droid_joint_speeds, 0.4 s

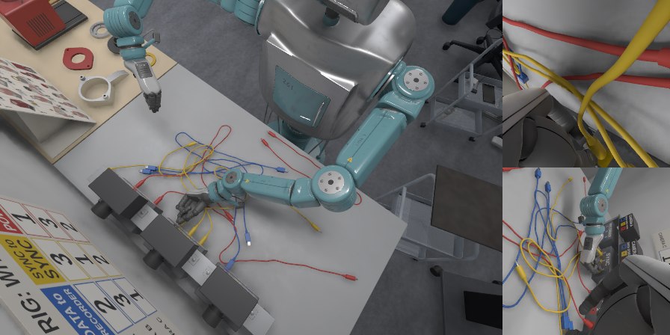R joints 131 85 -114 116 109 -54 -53, 483 -334 178, 29 -9 -95, 29 96 0, 12, tips 15 28 124, 15 66 125, 6 44 74. L joints 92 6 -117 74 -4 -36 5, 684 -52 37, 98 7 -19, 2 91 41, 0, tips 11 -44 122, 16 -56 126, 6 -43 72. Torso joints 195. Base. Camera 659 174 809, -31 -20 -93, -62 78 4

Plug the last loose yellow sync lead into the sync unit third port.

[0.00, 0.01, 0.00, 0.01, 0.00, 0.00, 0.00, 0.88, 0.000, 0.000, 0.000, 0.000, 0.000, 0.000, 0.000, 0.000, 0.000, 0.00, 0.01, 0.00, 0.07, -0.01, -0.05, -0.01, 1.00, 0.000, 0.002, -0.005, 0.002, 0.012, -0.005, 0.001, -0.002, -0.004, 0.000, 0.000, 0.000, 0.000]
